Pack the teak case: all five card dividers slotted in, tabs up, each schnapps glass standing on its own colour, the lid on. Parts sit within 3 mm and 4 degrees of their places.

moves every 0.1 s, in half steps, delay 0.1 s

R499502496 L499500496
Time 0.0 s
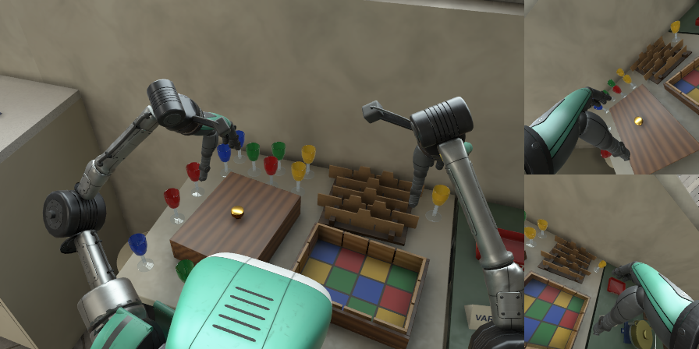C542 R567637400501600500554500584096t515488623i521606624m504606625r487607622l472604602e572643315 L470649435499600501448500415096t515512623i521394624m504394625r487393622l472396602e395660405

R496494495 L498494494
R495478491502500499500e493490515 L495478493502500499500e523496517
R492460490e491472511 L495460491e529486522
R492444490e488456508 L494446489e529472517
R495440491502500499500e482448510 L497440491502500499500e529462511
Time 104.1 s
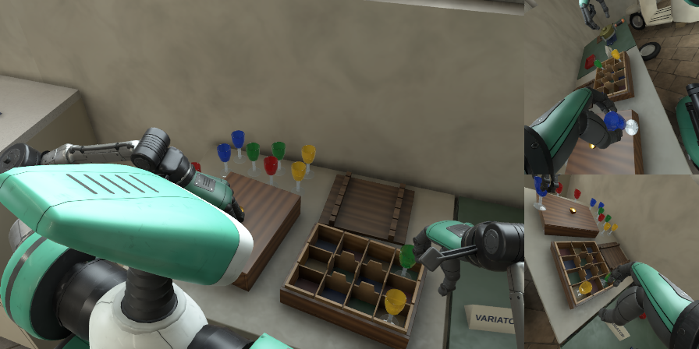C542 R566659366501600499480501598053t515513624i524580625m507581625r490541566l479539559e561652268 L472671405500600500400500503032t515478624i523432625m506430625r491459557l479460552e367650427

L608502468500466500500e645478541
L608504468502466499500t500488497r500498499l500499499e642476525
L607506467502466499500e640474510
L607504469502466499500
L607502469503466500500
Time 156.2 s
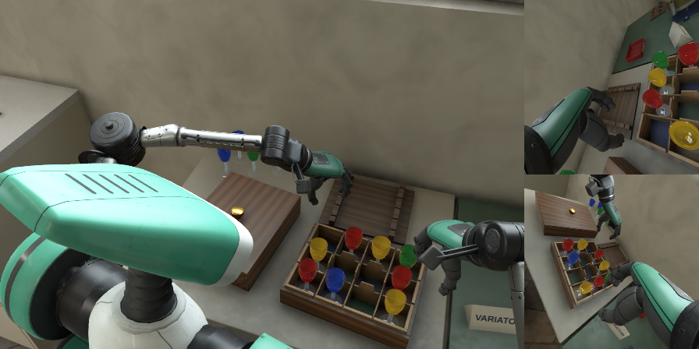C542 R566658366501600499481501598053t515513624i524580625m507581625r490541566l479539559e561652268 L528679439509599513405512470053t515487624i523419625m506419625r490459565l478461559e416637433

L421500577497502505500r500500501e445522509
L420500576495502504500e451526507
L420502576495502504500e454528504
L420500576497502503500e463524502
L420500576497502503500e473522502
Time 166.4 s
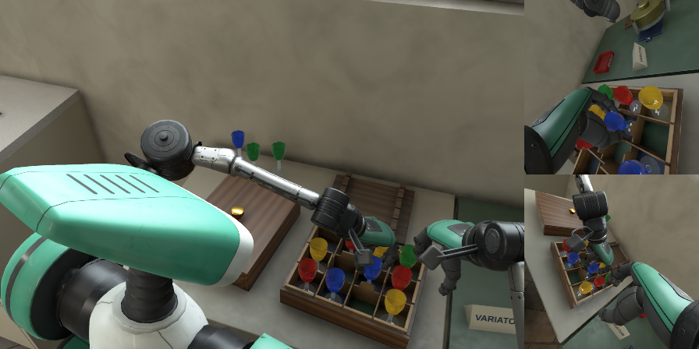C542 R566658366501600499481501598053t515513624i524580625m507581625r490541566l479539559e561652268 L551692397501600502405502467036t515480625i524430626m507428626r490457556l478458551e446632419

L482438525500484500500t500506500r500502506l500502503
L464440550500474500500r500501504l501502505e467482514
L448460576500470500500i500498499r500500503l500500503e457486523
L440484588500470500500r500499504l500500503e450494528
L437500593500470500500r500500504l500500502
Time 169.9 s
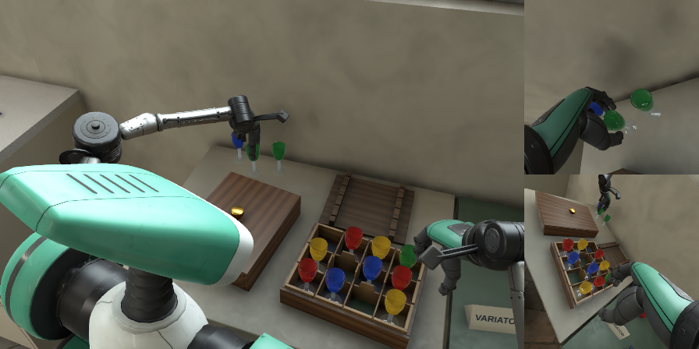C542 R566658366501600499481501598053t515513624i524580625m507581625r490541566l479539559e561652268 L485696502500600500497500400043t515482624i524424625m507425625r490460566l479461559e405637435

Li500504500m500505500
Lt500497500i500504500m500505500
L496496495t499500500i500504500m499500500
L496478495t500501500i500504500e533496499
L498452494i500504500m500499500e533486496
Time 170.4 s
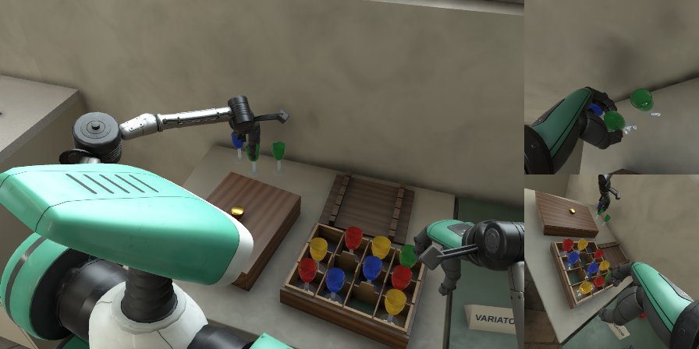C542 R566658366501600499481501598053t515513624i524580625m507581625r490541566l479539559e561652268 L485695502500600501497501400034t515480624i524430625m507430626r490460566l479461559e405637435

L501420492501500502500i500504500
L506400482501504502500t500495500i499501500m500502500
L514398463500510500500t501490498i499502499m500505498r500500497l500499498
L524408444500518500500t500498500i500502500m500502500r500501500l501500500
L535430422500524500500t500496500i500504500m500504500r500500501e521478491
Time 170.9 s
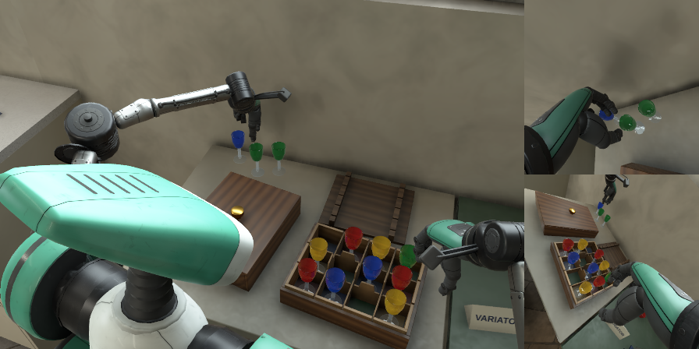C542 R566658366501600499481501598053t515513624i524580625m507581625r490541566l479539559e561652268 L486676499500600501494501400029t515476624i523434625m506431625r490460566l478461559e405629432

L545450406500530500500i501502501m500503501e524478491
L550474397498532501500i500504500m500505500l500500501
L550490394498534501500t500496500i500504500m500505500
L550498394498534501500t500496500i500505500m500505500
L550500394500534500500i500504500m500505500
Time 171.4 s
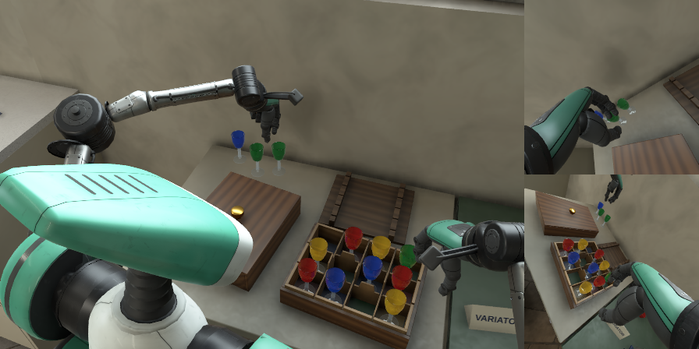C542 R566658366501600499481501598053t515513624i524580625m507581625r490541566l479539559e561652268 L498664477500600501469501405019t515472624i524439625m506437625r490460566l479461560e404623430

L552502393499534498500t500496500i500505500m500505500e537500498
L553500392499534498500t499496500i500505500m500505500e544500497
L552500393500534500500i500505500m500505500e546500496
L552500393498534501500t500496500i500505500m500505500e550502495
L552500393497534500500t500496500m500505500e552502494
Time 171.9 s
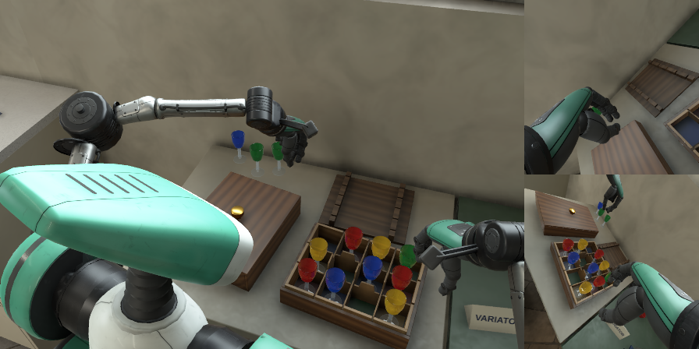C542 R566658366501600499481501598053t515513624i524580625m507581625r490541566l479539559e561652268 L512664450500600502443501418006t515466624i524446626m506445625r490460566l479461560e409621428

L552500393499534498500t500496500
L552500393500534500500t500496500
L552502393500534500500t500496500
L553500394499534498500t500496500e561508486
L550502397499534498500t500496500e561508483
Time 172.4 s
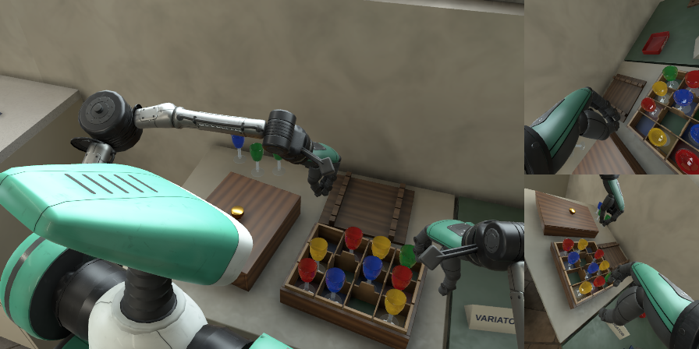C542 R566658366501600499481501598053t515513624i524580625m507581625r490541566l479539559e561652268 L526664424500600501421501439000t515461624i524450626m506449625r490460566l479461560e421619426

L542518409500534500500t500496499i499502499m500502499r500500499l500500499
L534536425500534500500t501491497i499505498m500505498r500500497l500500498
L519550456499526498500t501493497i499504498m500504498l501500497
L506548482499516498500t500497499i500502499m500502499r500500497
L497532500r500500497l501500497
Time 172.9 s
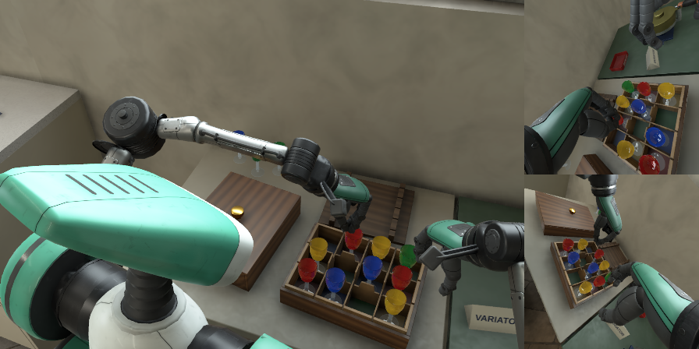C542 R566658366501600499481501598053t515513624i524580625m507581625r490541566l479539559e561652268 L536670404500600501407500464000t515458624i524450625m507450625r490460564l479461558e431622423

L497514500r500500497
L497504497500500500500r500499498l500499498
L497502497
hold
hold
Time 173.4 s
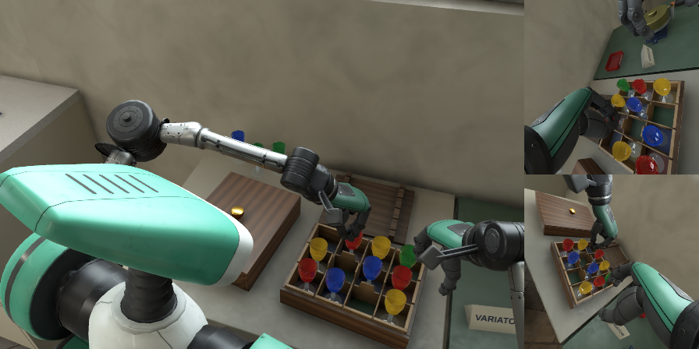C542 R566658366501600499481501598053t515513624i524580625m507581625r490541566l479539559e561652268 L536674404500600501406500467000t515459624i524450625m507450625r490459561l479460555e431624424

L487500519500494500500i499501500
L476500543500486500500t500504500i501494501m500494500r499500501l500500501e477508513
L460500571500476500500t500518501i501480502m500479502r500500502l500501502e467508517
L451500589500470500500t500527501i500473501m502470502l500502503e457510520
L446502601500466500500t500524500i501477500m499478500r500500502l500502503e455516521
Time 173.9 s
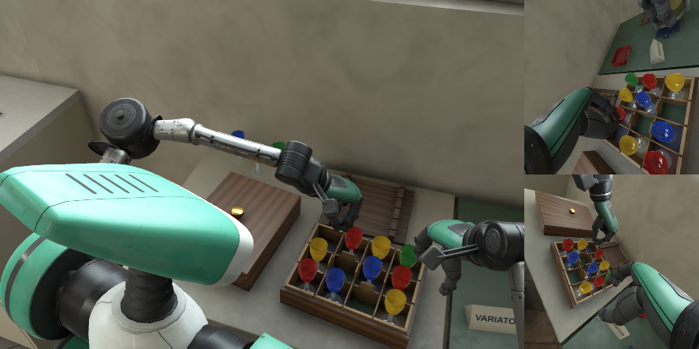C542 R566658366501600499481501598053t515513624i524580625m507581625r490541566l479539559e561652268 L532674412500600501409501458004t515463624i525444626m507444626r490459562l479460555e426623426

L446498604500466500500i499485498m499487498r500500502l500500502e457512517
L446502601500466500500e466516515
L447500603500466500500r500500502l500499501e472516513
L447502603500466500500i499499500e476518512
L444504602500466500500e480520511
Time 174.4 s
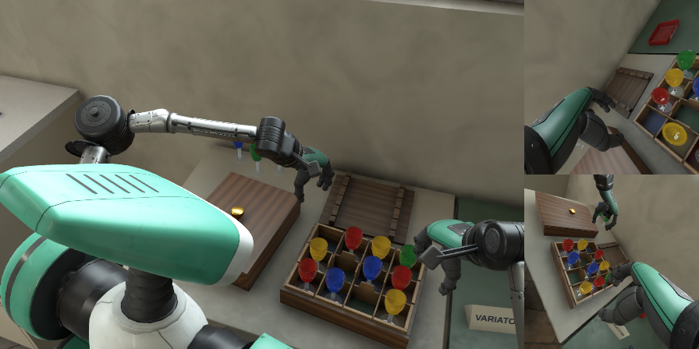C542 R566658366501600499481501598053t515513624i524580625m507581625r490541566l479539559e561652268 L519674439500600501425501433052t515487624i524419625m506420625r490459564l478461559e413624430

L446502601501466502500r500501501e484518508
L446500604501466502500e494518508
L447498603500466500500e499514506
L446502601500466500500
L446502601503466500500
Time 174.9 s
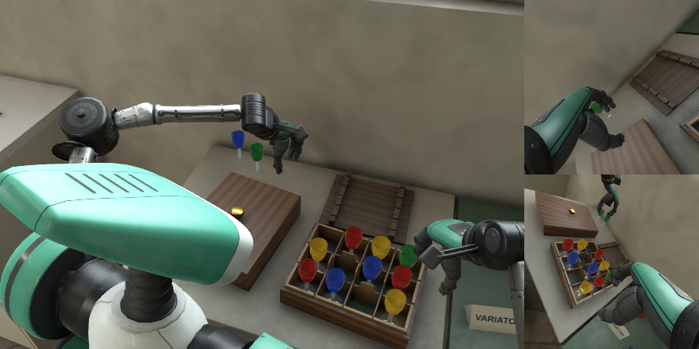C542 R566658366501600499481501598053t515513624i524580625m507581625r490541566l479539559e561651268 L506674465500600500448500414053t515487624i523419625m506419625r490460566l478461559e405626431

L447502603503466500500
L446502601501466502500
L446506598500464500500e538518505
L453528585500464500500
L462550567503464500500
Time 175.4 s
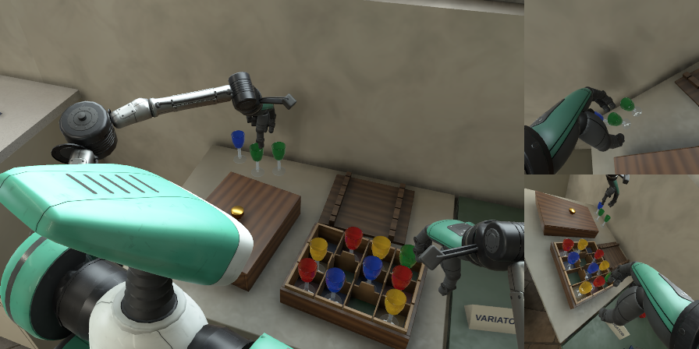C542 R566658366501600499481501598053t515513624i524580625m507581625r490541566l479539559e561652268 L492675492500600500477500403053t515487624i523419625m506419625r490460566l478461559e404629432

L478560536503472500500
L490552513503482500500
L497532500
L497512497500498500500
hold
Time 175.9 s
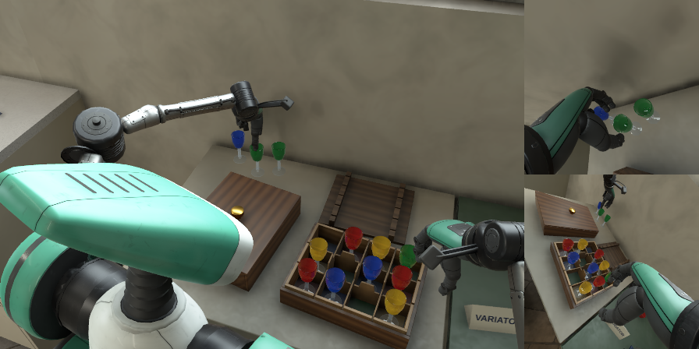C542 R566658366501600499481501598053t515513624i524580625m507581625r490541566l479539559e561651268 L487686502500600501497501400053t515487624i523419625m506419625r490460566l478461559e408634434

hold
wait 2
L498502494
hold
L499502496
hold
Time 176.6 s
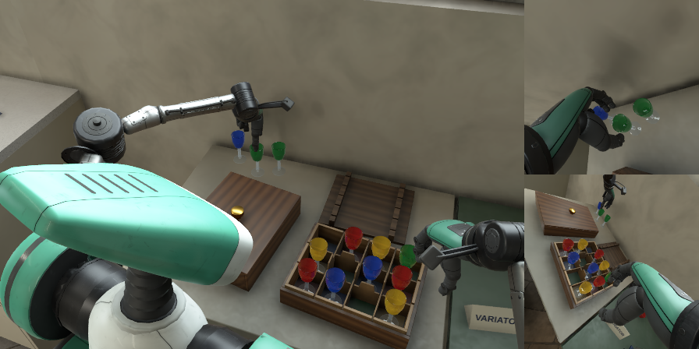C542 R566658366501600499481501598053t515513624i524580625m507581625r490541566l479539559e561651268 L487686502500600500497500400053t515487624i523419625m506419625r490460566l478461559e408634434

hold
L496500495
L496502495
L496516495
L496534495t500497500i500503500m500502500
L496542495t500495500i500505500m500505500e529526504
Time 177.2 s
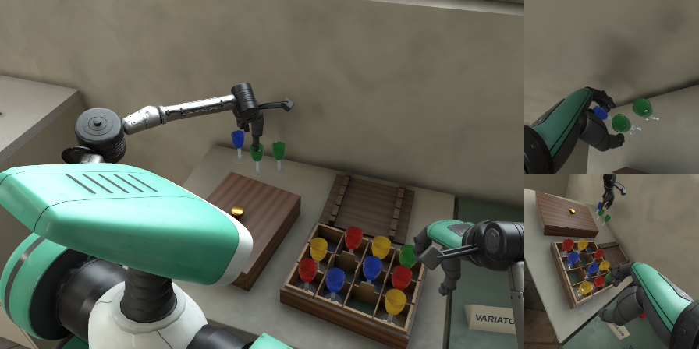C542 R566658366501600499481501598053t515513624i524580625m507581625r490541566l479539559e561651268 L488688502500600500497500400053t515487624i523419625m506419625r490460566l478461559e408635434

L497538497t500495500e530522502
L497524497t500495500i500505500m500505500
Lt500496500i500505500m500505500
Lt500496500i500505500
Lt500496500i500505500m500505500
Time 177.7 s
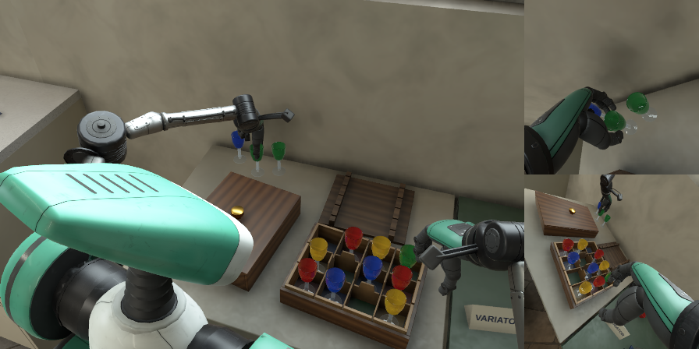C542 R566658366501600499481501598053t515513624i524580625m507581625r490541566l479539559e561652268 L488695502500600500497500400040t515481624i523426625m506426625r490460566l478461559e408636434

L496502495t500496500i500504500m500504500
Lt500496500i500504500m500505500
Lt500501500i500505500m500499500
L496498495t500496499i500501499m500501499
L496486495t500491498i500502499m500503499r500499498l501500499
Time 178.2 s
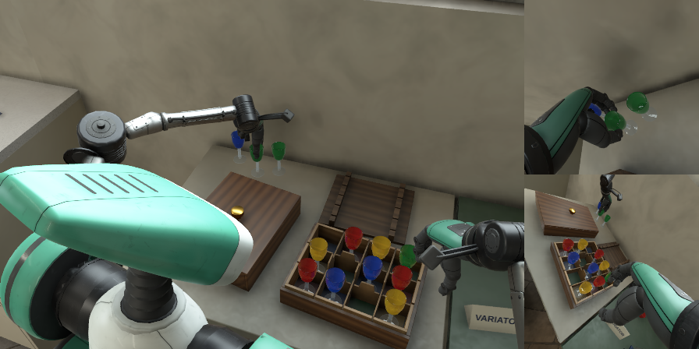C542 R566658366501600499481501598053t515513624i524580625m507581625r490541566l479539559e561652268 L487695502500600501497501400033t515479625i524431626m506430626r490460566l478461559e408636434

L497472497t501486497i499503499m500506498r500500497l501500497
L497462497t501490498m500504499
L499464496502500499500m500505499r500500497
L496476495r500500497l501500498
Ll501499498
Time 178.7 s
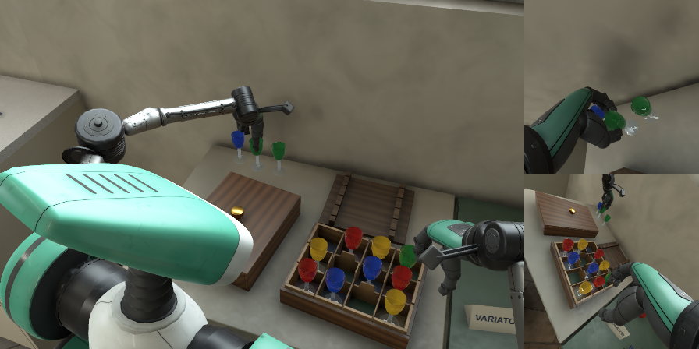C542 R566658366501600499481501598053t515513624i524580625m507581625r490541566l479539559e561652268 L488688502500600501497501400031t515477624i523431625m506430625r491460563l479461556e408634434

Li500505499r500500497l500499498
L497502497m500506498l500500498
L499498496t500490498r499500497l500500498
L499478496500502500500l500499498
L499454493500508500500r500499498
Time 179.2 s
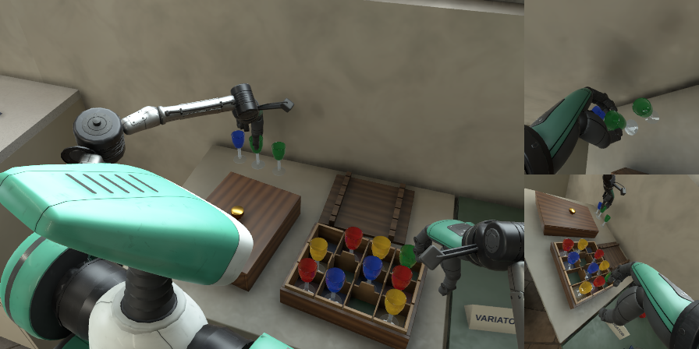C542 R566658366501600499481501598053t515513624i524580625m507581625r490541566l479539559e561652268 L488687502500600501497501400031t515477624i524431625m506430625r490460559l479460553e408634434

L502428483500516500500l500499499e519482495
L509412470500526500500i499505499l500499499
L521414447500532500500t501489498r499499499
L533432427500534500500m500506498
L540458410500534500500r499499499
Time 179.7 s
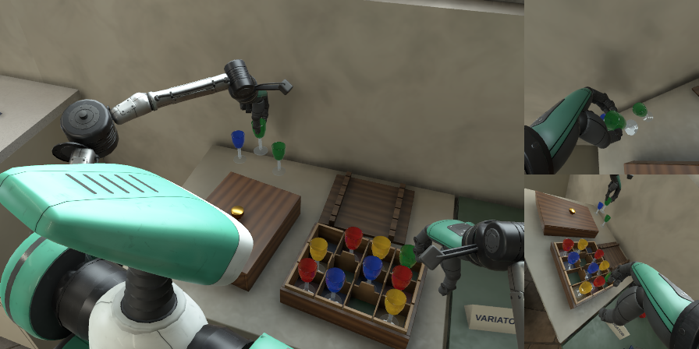C542 R566658366501600499481501598053t515513624i524580625m507581625r490541566l479539559e561652268 L491668495500600501478501402031t515477624i524431625m506430625r490459557l478458551e405628432

L545478404500532500500t501488498i499506499m500507498r500498499e523492497
L546494398500530500500e524496498
L547498397500528500500e529496497
L547500397497528500500e532498497
L546502398498528501500
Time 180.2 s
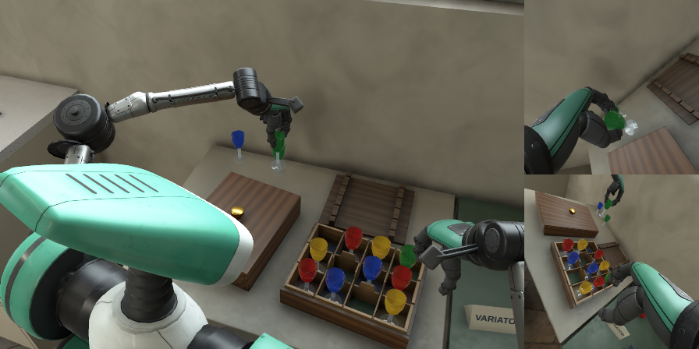C542 R566658366501600499481501598053t515513624i524580625m507581625r490541566l479539559e561652268 L503664471500600502453502412031t516477624i523432625m507430625r490457556l478458551e404624430

L546500398500528500500
L547500397500528500500
L547500397499528498500
L547500397499530498500e550502495
L547502399500528500500e551500492
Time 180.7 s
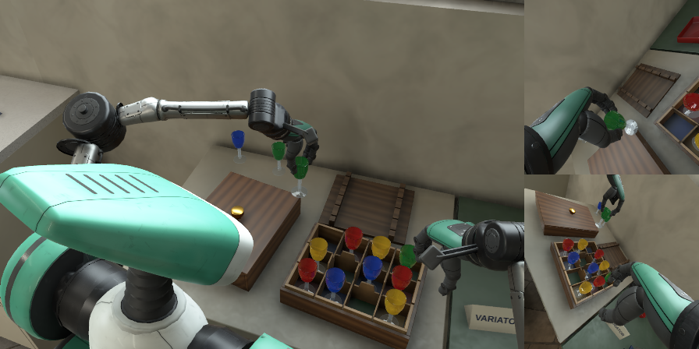C542 R566658366501600499481501598053t515513624i524580625m507581625r490541566l479539559e561652268 L516664445501600501433501426031t516477624i523432625m507430625r490457556l478458551e410622429

L547500399500528500500e555502491
L546500398498528501500e559506490
L546500398497528500500e561508489
L547502399500528500500e561508486
L545504401500528500500e560510485
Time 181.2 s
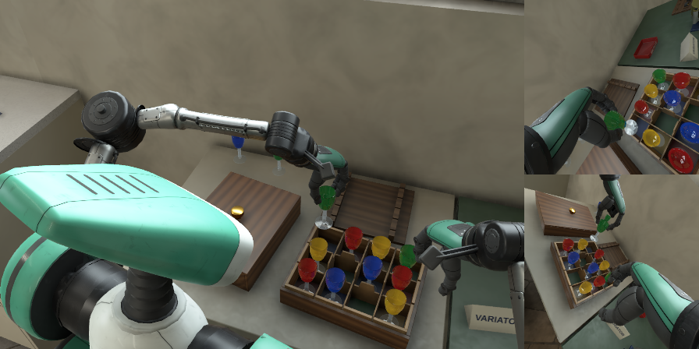C542 R566658366501600499481501598053t515513624i524580625m507581625r490541566l479539559e561652268 L529664418500600501415501447031t516477624i523432625m507430625r490457556l478458551e423619424

L539522411500530500500e555522491
L529540432499528498500e544534500
L515548462499522498500e528538508
L503548485499512498500e513536513
L497528497499506498500
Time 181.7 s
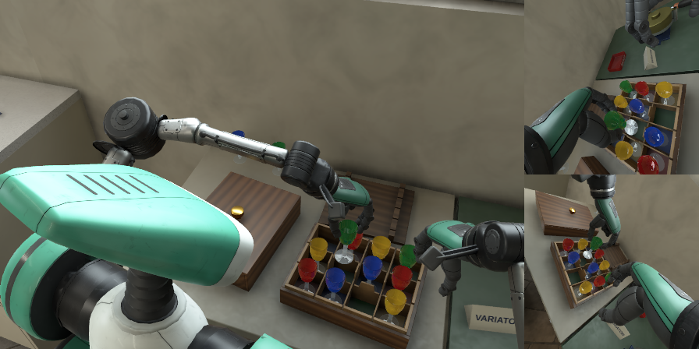C542 R566658366501600499481501598053t515513624i524580625m507581625r490541566l479539559e561652268 L536671404500600501406500465031t516477624i523432625m507430625r490457556l478458551e431622423

L497512500
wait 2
L497502497
hold
L497504497
L500522497503500500500
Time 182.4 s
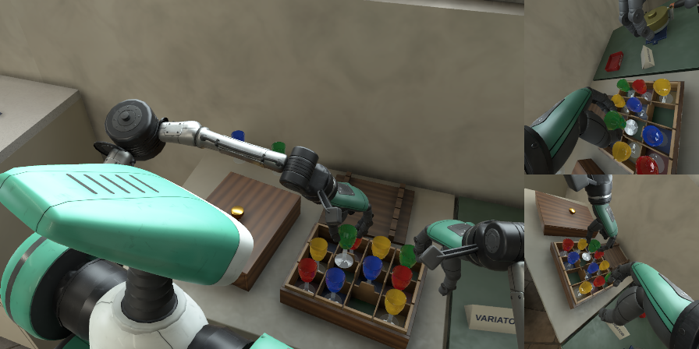C542 R566658366501600499481501598053t515513624i524580625m507581625r490541566l479539559e561652268 L536674404501600501406501467031t516477624i523432625m507430625r490457556l478458551e431624424

L500546497
L500570497
L497578497e516536507
L497564497e515532506
L497538497
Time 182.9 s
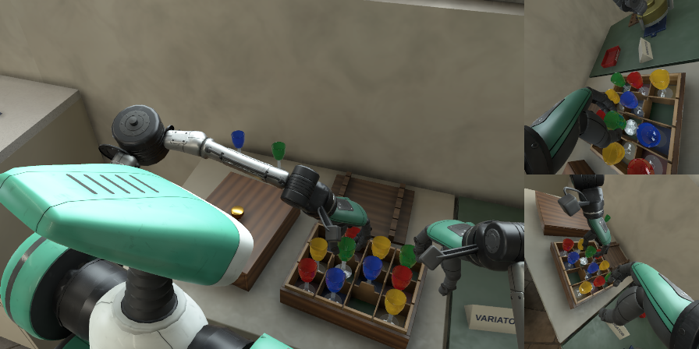C542 R566658366501600499481501598053t515513624i524580625m507581625r490541566l479539559e561652268 L537686404500600502406501467031t516477624i523432625m507430625r490457556l478458551e433628425

L497522497
L497514497
hold
L497504497
hold
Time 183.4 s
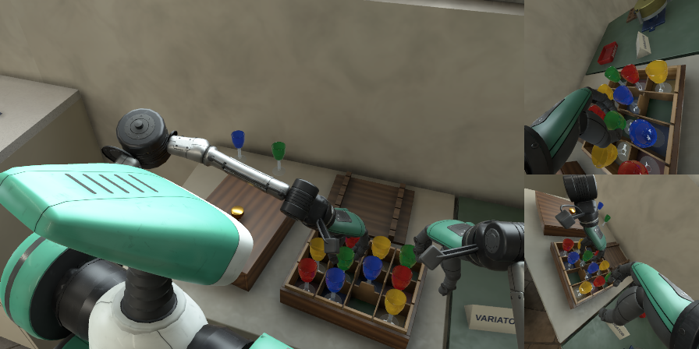C542 R566658366501600499481501598053t515513624i524580625m507581625r490541566l479539559e561652268 L537692404501600502406501467031t516477624i523432625m507430625r490457556l478458551e433630426

hold
Lt500494499i500503499m500503499
L499502498500502500500t500501500i500501500m500501500
Li500499500m500499500
Lt500502500i500498500m500498500
Li500497500m500497500
L497498497t500502500i500497500m500497500
L496478498502496499500t500508500i500491500m500492500r500502503l500502502
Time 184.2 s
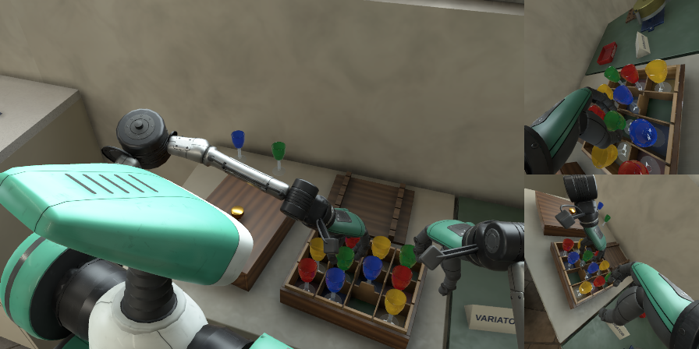C542 R566658366501600499481501598053t515513624i524580625m507581625r490541566l479539559e561652268 L537692404501600502405501468036t515479625i524429625m507428625r490457556l478458551e433630426

L494456505502492499500i500491500m500492500r500503504l501503503
L478446531503484497500r500502506l501502505
L461454560506476495500r500501504e459484510
L449472583508470494500e447488515
L444490593508470494500r500500502l500500502
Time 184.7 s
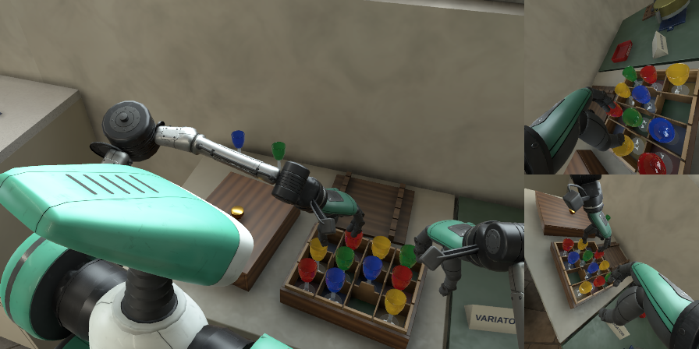C542 R566658366501600499481501598053t515513624i524580625m507581625r490541566l479539559e561652268 L532682413503600506411505456052t515487625i524420625m507419625r490460562l479461556e428626426

L442500597506470495500r500500502
L442504597506470495500r500500502l500500502
L441504598506470492500r500500502l500500502e449518516
L442502597506470492500r500500502e452518514
L442500597506470492500e455518511
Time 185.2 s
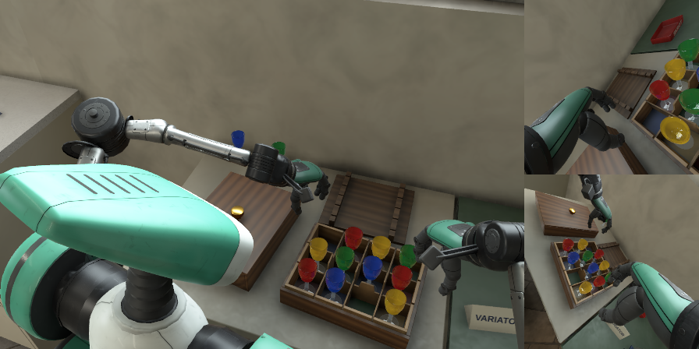C542 R566658366501600499481501598053t515513624i524580625m507581625r490541566l479539559e561652268 L518682438507599512426514434053t515487625i524420625m507419625r490460565l478461559e412626430

L442502597506470492500r500500501e462522510
L442504597505472491500e468522508
L442502597505472491500e469522507
L442500597505470491500e474522506
L441500598505470491500e479524506
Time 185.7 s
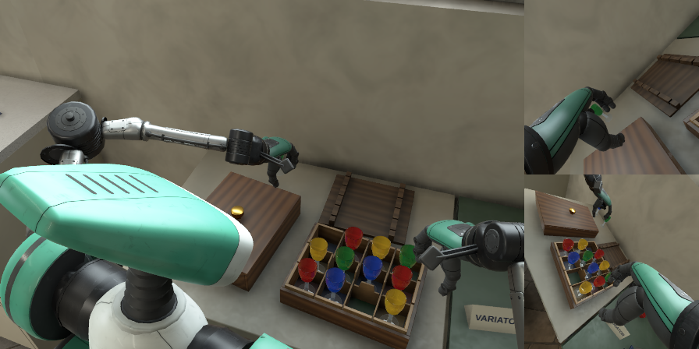C542 R566658366501600499481501598053t515513624i524580625m507581625r490541566l479539559e561652268 L503682464511598519446522419053t515487625i524420625m507419625r490460566l478461559e398629432

L443500598504472489500e484522506
L442502597504472489500e492522506
L442504597504470489500e498524507
L442502597505470488500e504520507
L442502597504472486500
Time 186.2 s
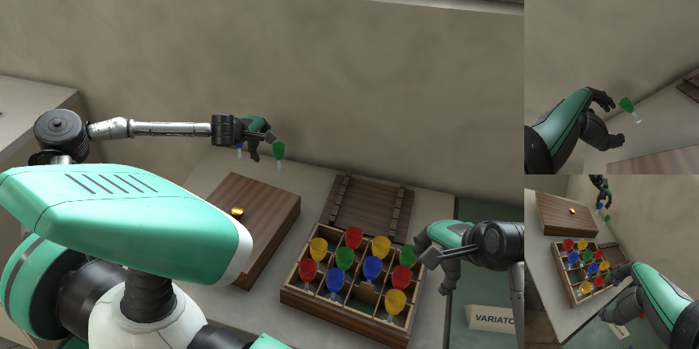C542 R566658366501600499481501598053t515513624i524580625m507581625r490541566l479539559e561652268 L489682490515596525471529409053t515487625i524420625m507419625r490460566l478461559e389633432

L442498597504472486500
L442502594503472487500
L447504587503474487500
L460508564502482490500e529514510
L473512540503488495500
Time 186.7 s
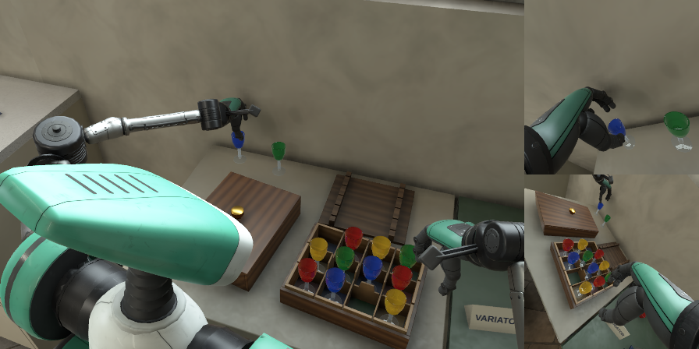C542 R566658366501600499481501598053t515513624i524580625m507581625r490541566l479539559e561652268 L475682514519593531497532405053t515487625i524420625m507419625r490460566l478461559e386638433

L487510516
L494504502502498499500
L497502497
hold
hold
L498518494
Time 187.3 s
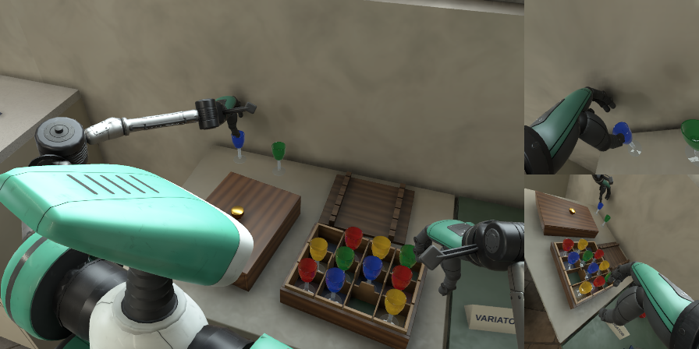C542 R566658366501600499481501598053t515513624i524580625m507581625r490541566l479539559e561652268 L473684518520592533501534406053t515487625i524420625m507419625r490460566l478461559e387639433

L496534493
L495548494
L496548495t500497500i500503500m500503500
L497546497t500495500i500505500m500505500
L497538497i500505500
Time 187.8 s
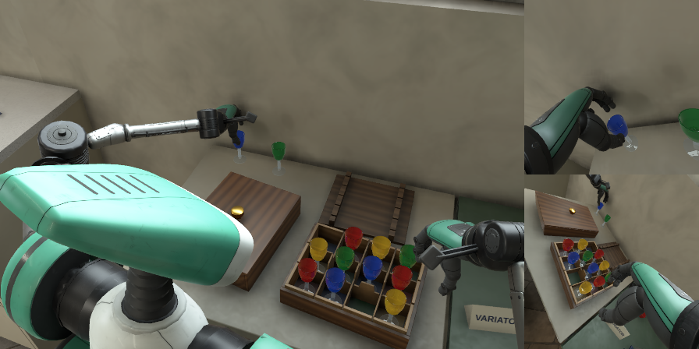C542 R566658366501600499481501598053t515513624i524580625m507581625r490541566l479539559e561652268 L473692517520592533500534406052t515487625i524420625m507420625r490460566l478461559e387642434

L497524497t499495500i500505500m500505500
Lt499496500i500505500m500505500
Lt500496500i500505500m500505500
Lt500496500i500505500m500505500
Lt500495500i500505500m500505500
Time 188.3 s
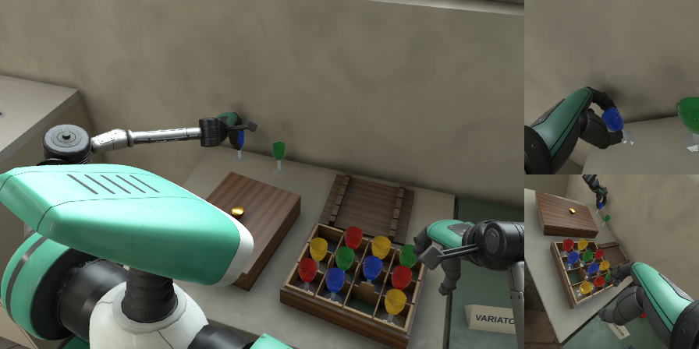C542 R566658366501600499481501598053t515513624i524580625m507581625r490541566l479539559e561652268 L473697518520592533501534406036t515480625i524429625m507428625r490460566l478461559e387644434

Lt500500499i500501500m500505500
Lt500497499i500502499m500501499
L497500497t501491498i499504499m500502499r500500498l501500499
L497486497t501486498i499505499m499503498r500500497l501500497e531494506
L497470497t501490499i499504500
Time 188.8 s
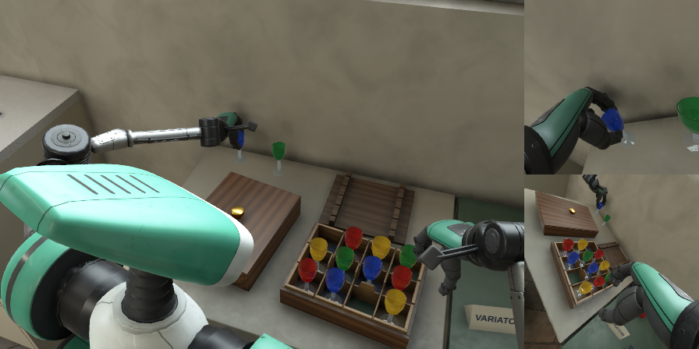C542 R566658366501600499481501598053t515513624i524580625m507581625r490541566l479539559e561652268 L473697518520592533500534406034t515479624i524431625m507431625r490460566l478461559e387644434

L498460494i500505499r500500497
L496466495m500505499r500500497l501499498
L497480497t501491498l501499498
L496494498t501490498i499505499r500500497l500499498
Lt501489498m500504499l500500498
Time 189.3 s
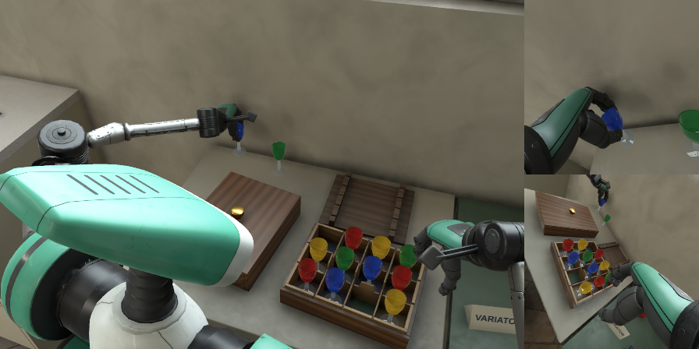C542 R566658366501600499481501598053t515513624i524580625m507581625r490541566l479539559e561652268 L473689517520592533501534406032t515478624i524431625m506431625r490460561l479460555e387641434

Lr500499497l500500498
L497496497l500499498
L498478494498502501500r500499498l500499498
L501456492498508501500t501488498
L508432478497518503500i499506499r499499499l500499499
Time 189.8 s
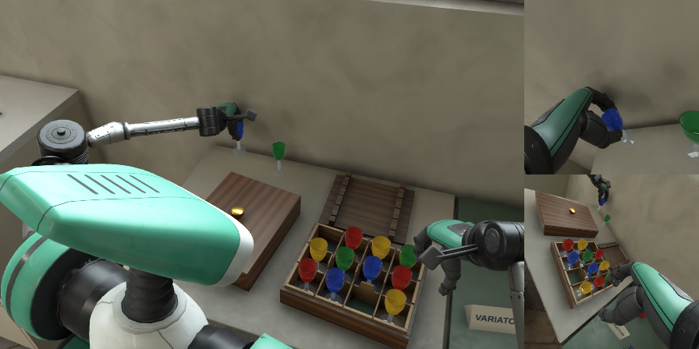C542 R566658366501600499481501598053t515513624i524580625m507581625r490541566l479539559e561652268 L473688517520593533500533406032t515478624i524431625m506431625r490459558l479459552e387640433

L518426462498528504500e509478498
L532440438497534505500e509480498
L543466420497536505500m500505498r500499499e514486499
L552486408497534503500t501488497e517490502
L554498404497534503500t501487497r500499499
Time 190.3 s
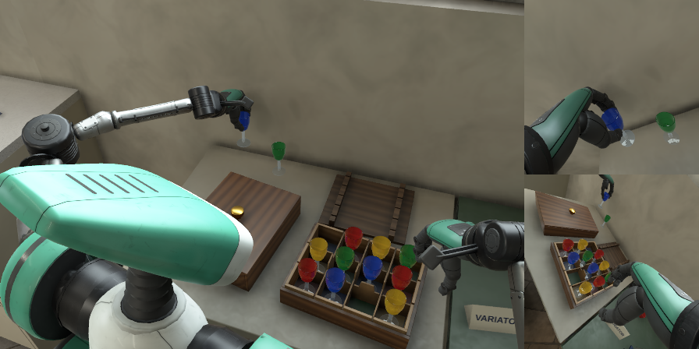C542 R566658366501600499481501598053t515513624i524580625m507581625r490541566l479539559e561652268 L481673504524594524474530408032t515478624i523431626m506431625r490458556l478458551e382634431

L554498402497534503500
L554500402496534501500
L554502402497532500500
L554502402497532500500e535494508
L554502402497534500500
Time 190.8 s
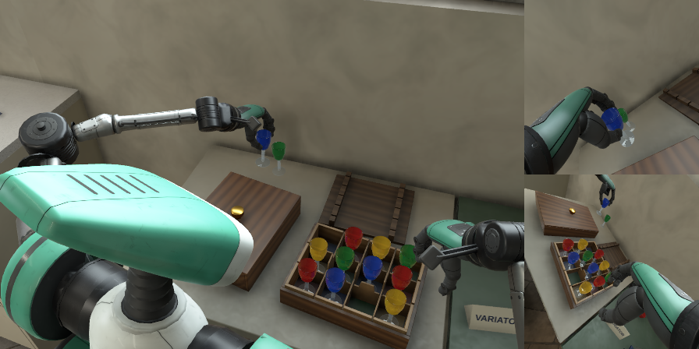C542 R566658366501600499481501598053t515513624i524580625m507581625r490541566l479539559e561652268 L494673482527595516451528418032t515478624i523431626m506431625r490457556l478458551e383634431

L555500403497534500500
L554502402499534498500
L552500403500532497500e546496509
L552500403499532496500e548494508
L554500404499532496500
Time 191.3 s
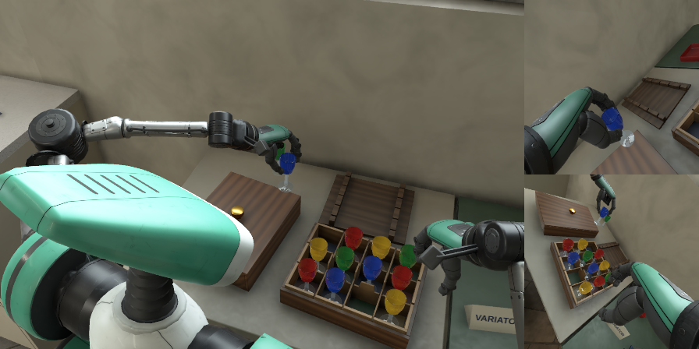C542 R566658366501600499481501598053t515513624i524580625m507581625r490541566l479539559e561652268 L509673458531595507429528435032t515478624i523431626m506431625r490457556l478458551e388632432

L555504403499534496500
L555502403499534496500
L552502406501532494500e559504506
L547502412501530494500e558504504
L532514435501522494500e546512506
